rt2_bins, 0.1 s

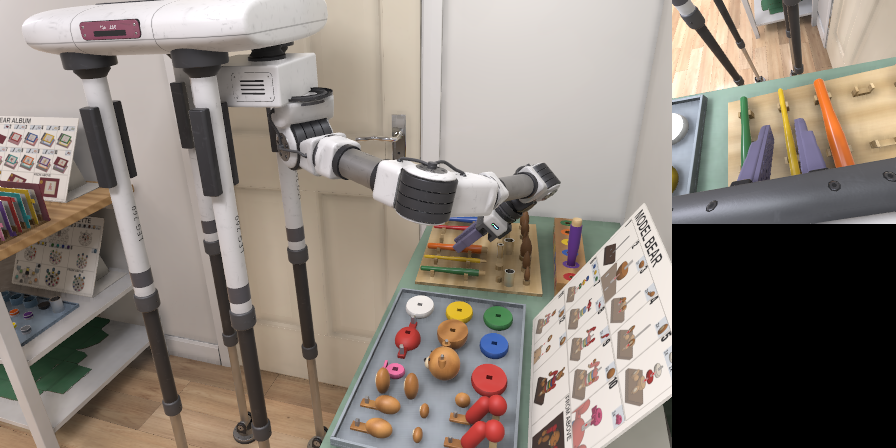R 565 97 66, -71 -2 -71, -4 100 1, 25. Base. Camera 686 -1002 615, -33 85 -41, 94 33 -6

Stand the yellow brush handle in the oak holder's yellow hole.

0 128 128 126 128 128 128 197 128 128 128
